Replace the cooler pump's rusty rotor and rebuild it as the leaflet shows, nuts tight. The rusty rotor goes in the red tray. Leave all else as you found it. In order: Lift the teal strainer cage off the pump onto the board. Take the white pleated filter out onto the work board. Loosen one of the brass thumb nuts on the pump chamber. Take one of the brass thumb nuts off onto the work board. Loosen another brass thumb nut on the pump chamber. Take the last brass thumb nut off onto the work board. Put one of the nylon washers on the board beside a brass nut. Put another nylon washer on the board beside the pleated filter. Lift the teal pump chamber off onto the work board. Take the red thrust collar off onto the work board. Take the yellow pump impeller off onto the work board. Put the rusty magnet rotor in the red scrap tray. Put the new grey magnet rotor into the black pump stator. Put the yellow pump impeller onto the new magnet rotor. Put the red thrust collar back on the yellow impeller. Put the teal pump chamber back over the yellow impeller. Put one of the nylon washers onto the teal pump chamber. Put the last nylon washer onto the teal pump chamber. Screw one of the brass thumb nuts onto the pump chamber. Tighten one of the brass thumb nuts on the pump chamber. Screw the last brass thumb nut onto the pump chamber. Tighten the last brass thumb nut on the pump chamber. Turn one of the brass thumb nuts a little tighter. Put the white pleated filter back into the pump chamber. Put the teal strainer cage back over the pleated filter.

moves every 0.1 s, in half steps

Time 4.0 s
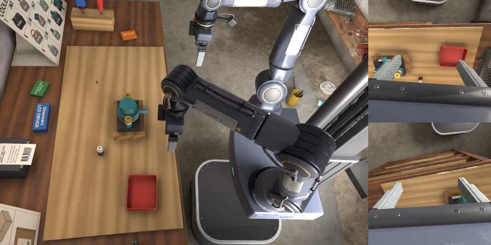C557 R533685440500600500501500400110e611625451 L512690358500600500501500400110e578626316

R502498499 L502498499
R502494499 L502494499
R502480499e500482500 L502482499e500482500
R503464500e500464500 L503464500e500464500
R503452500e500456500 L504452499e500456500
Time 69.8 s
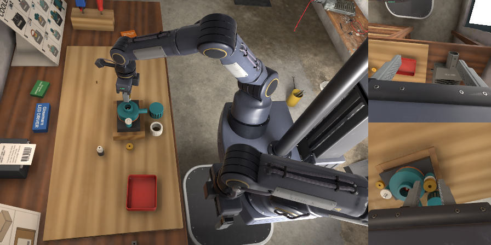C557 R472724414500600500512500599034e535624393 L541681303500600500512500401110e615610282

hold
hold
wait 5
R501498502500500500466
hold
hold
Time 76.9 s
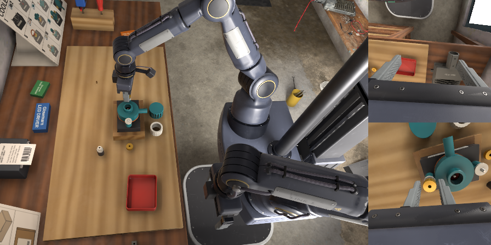C557 R472724414500600500484500401033e536620425 L541681303500600500512500401110e615610282

R503500500500616500500
R500500500500614500500
R503498500500614500500
R503498500500614500500
R503498500500616500500e499500453
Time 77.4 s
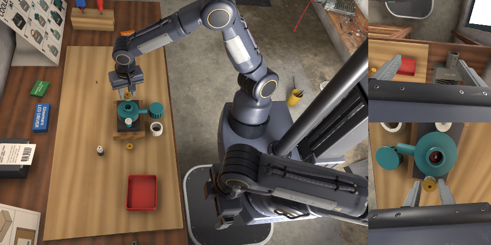C557 R472724414500600500405500469033e536619416 L541681303500600500512500401110e615610282

R500500500500614500500
R500498500500614500500
R503498500500612500500
R503498500500588500500
R503500500500540500500
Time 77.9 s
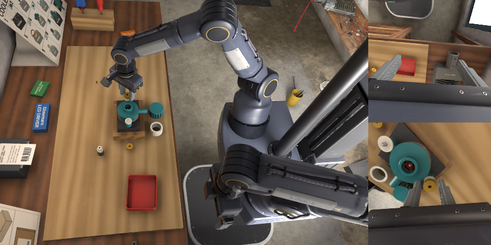C557 R472724414500600500419500558033e536620404 L541681303500600500512500401110e615610282

R501500502500510500500
hold
hold
R503498500501500502466
hold
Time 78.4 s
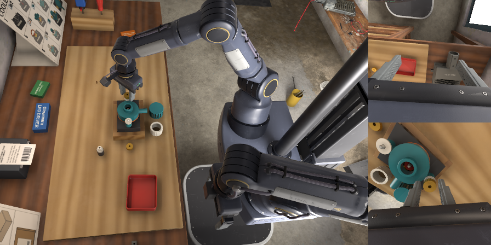C557 R472724414500600500420500560033e536620404 L541681303500600500512500401110e615610282

R501498502500500500500
hold
hold
hold
R503500500500474500500
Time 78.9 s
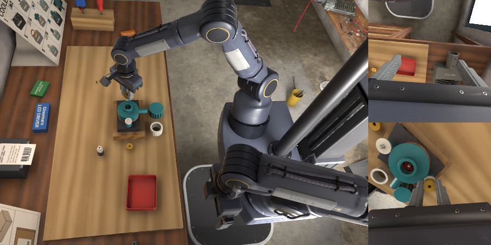C557 R472724414500600500420500560022e536620404 L541681303500600500512500401110e615610282

R503500500500426500500
R503498500500396500500
R503498500500388500500
R503498500500388500500
R503498500500388500500
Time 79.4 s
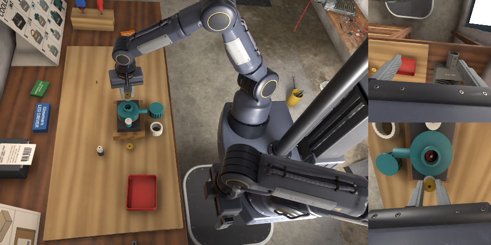C557 R472724414500600500407500464022e536619413 L541681303500600500512500401110e615610282

R503498500500386500500
R503498500500384500500
R503498500500386500500
R503498500500386500500
R503496500500386500500
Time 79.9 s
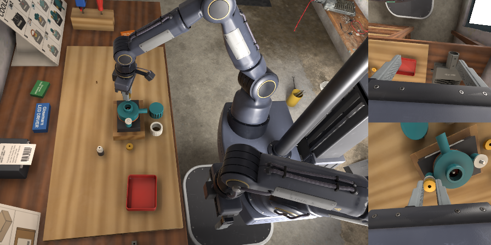C557 R472724414500600500490500401022e536620423 L541681303500600500512500401110e615610282

R503496500500388500500
R501496502500386500500
R501496502500386500500
R501496502500388500500
R501496502500386500500
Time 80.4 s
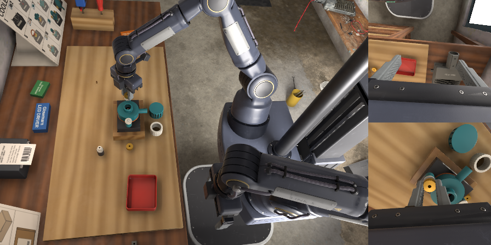C557 R472724414500600500584500445022e536622432 L541681303500600500512500401110e615610282

R501496502500384500500
R501496502500386500500
R501496502500386500500
R501496502500386500500
R501494502500386500500
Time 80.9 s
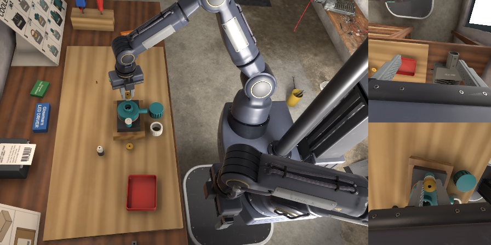C557 R472724414500600500587500549022e535625439 L541681303500600500512500401110e615610282

R500494500500384500500
R500494500500386500500
R501494502500386500500
R501494502500384500500
R501494502500388500500
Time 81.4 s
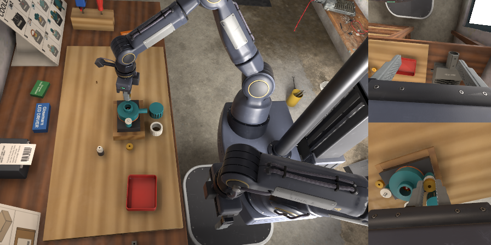C557 R472723414500600500508500600022e534628446 L541681303500600500512500401110e615610282

R502496499500410500500
R502500499500458500500
hold
hold
R503472503500512500500
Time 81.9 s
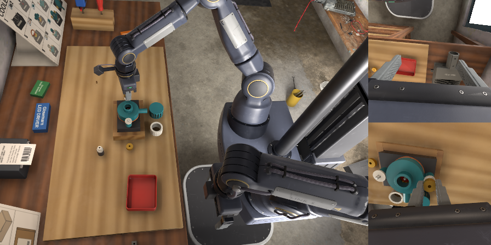C557 R472723414501600500468500595022e534630448 L541681303500600500512500401110e615610282

R502452512500528500500
R497468539498562501500
R493500566500596500500
R493538569500612500500
R494564552500612500500
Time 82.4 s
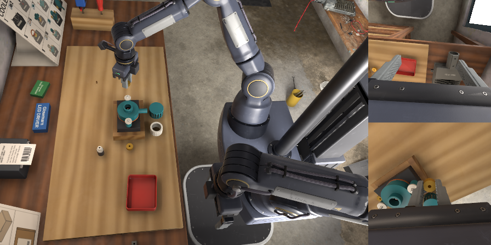C557 R471723428500600500544500590022e537627448 L541681303500600500512500401110e615610282

R497578537500612500500
R500582524501612502500
R500580513501604502500
R501570507500588500500
R503556503500558500500
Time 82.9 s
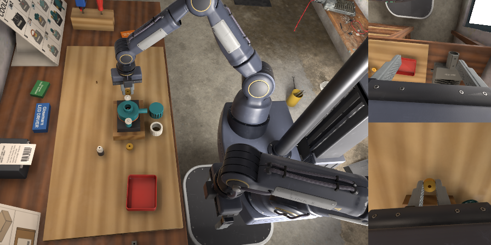C557 R470743432500600499597500522022e529634445 L541681303500600500512500401110e615610282

R503534500501522502512
R503516500500506500500
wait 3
R502498499
hold
hold
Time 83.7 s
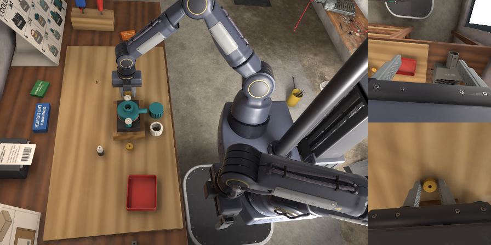C557 R470748433500600500599500512034e526636444 L541681303500600500512500401110e615610282

hold
R502476499
R503450497
R504428489
R505414475500500500503
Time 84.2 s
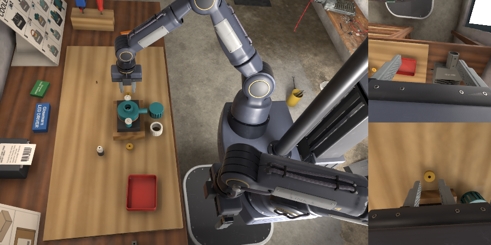C557 R470736431500600499599500512034e531631444 L541681303500600500512500401110e615610282

R506410458
R507418447
R509430434
R510450431
R506496455
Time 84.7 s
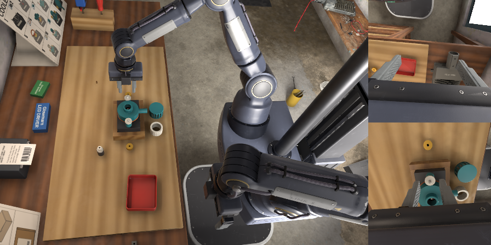C557 R472718415500600500599500512037e537622438 L541681303500600500512500401110e615610282

R504538483500500500500
R503548500
R503536503
R501518502
hold
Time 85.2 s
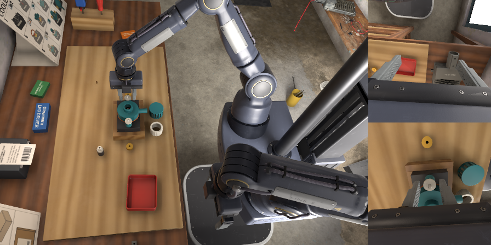C557 R472727414500600500599500512037e534625437 L541681303500600500512500401110e615610282

hold
hold
R503498500500500500463
hold
hold
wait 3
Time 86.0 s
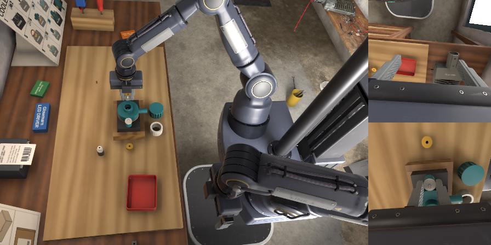C557 R472727414500600500599500512024e534625437 L541681303500600500512500401110e615610282

R501488502
R501468502
R502464499
hold
R503496500
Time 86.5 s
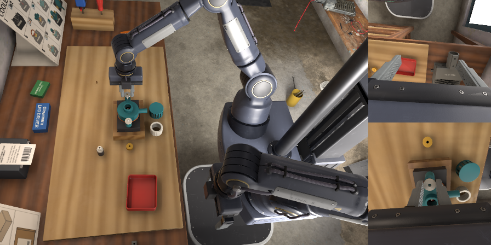C557 R472722414500600500599500512024e536623437 L541681303500600500512500401110e615610282

hold
hold
R514494520
R526494543
R539514564
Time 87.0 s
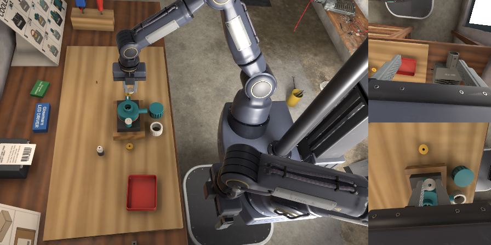C557 R476722421500600500599500512023e539622440 L541681303500600500512500401110e615610282

R544542573
R537570565
R527584548
R518582527
R509574513
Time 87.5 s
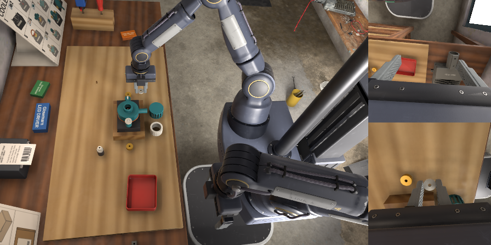C557 R483742434501600499599500512023e537626446 L540681303500600500512500401110e615610282

R504554505
R504538502501500502512
R503518500
hold
hold
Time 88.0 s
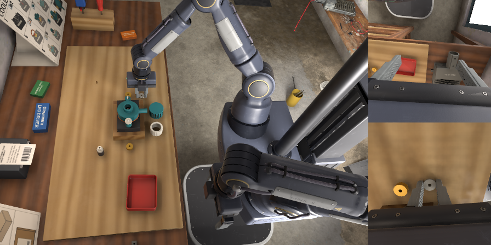C557 R484749434500600500599500512023e533630446 L541681303500600500512500401110e615610282

hold
hold
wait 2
R502472499
R502442496
R500418484
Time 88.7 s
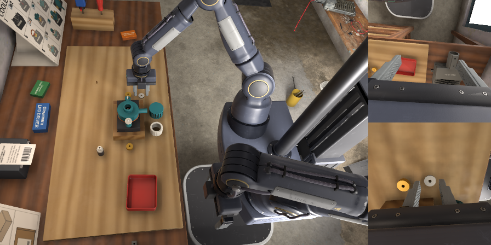C557 R484743434500600500599500512035e536627446 L541681303500600500512500401110e615610282

R496408467
R490414445
R487424427
R487438414
R486448407
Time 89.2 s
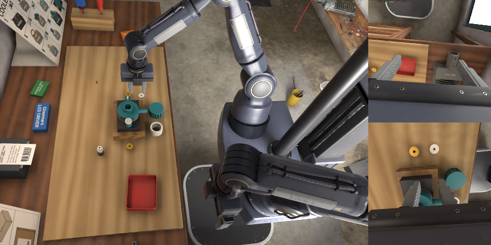C557 R481722418500600500599500512035e542619440 L541681303500600500512500401110e615610282

R485458402
R484468398
R484484401
R486502410
R493532446
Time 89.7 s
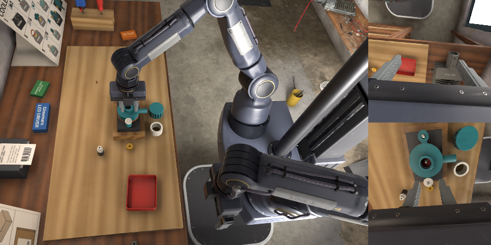C557 R476715393500600500599500512035e535621428 L541681303500600500512500401110e615610282

R500558482
R503556500
R503540503
R501518502
R501504502
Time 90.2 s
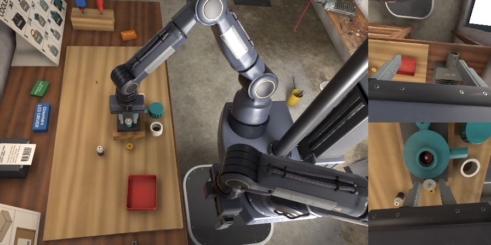C557 R476727388500600500599500512035e530625425 L541681303500600500512500401110e615610282

hold
hold
R501498502500498500464
hold
hold
hold
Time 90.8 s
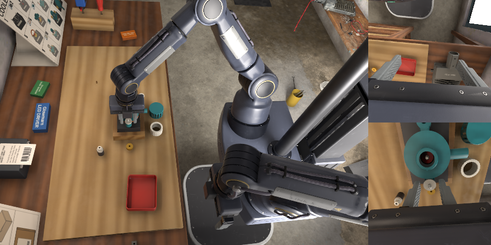C557 R476727389500600500599500513028e530625425 L541681303500600500512500401110e615610282

hold
hold
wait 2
R503488500
R503468500
R502464499
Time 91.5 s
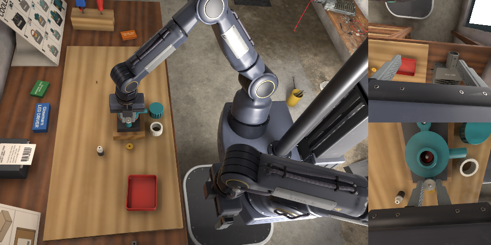C557 R476724389500600500599500513023e531624426 L541681303500600500512500401110e615610282

R500482500
hold
R503500500
hold
R512496492
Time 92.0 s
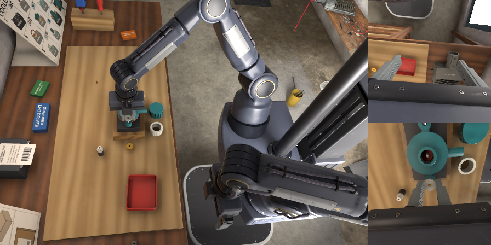C557 R476722389500600500599500513023e532623426 L541681303500600500512500401110e615610282

R527492479
R544506462
R558532451
R556558452
R544580462
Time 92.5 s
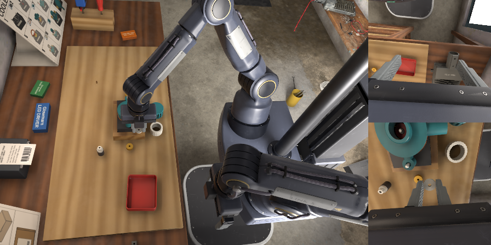C557 R487728378500600501599500513023e533622421 L541681303500600500512500401110e615610282

R530588477
R517580489
R507562496
R504544499
R503526500498500501512
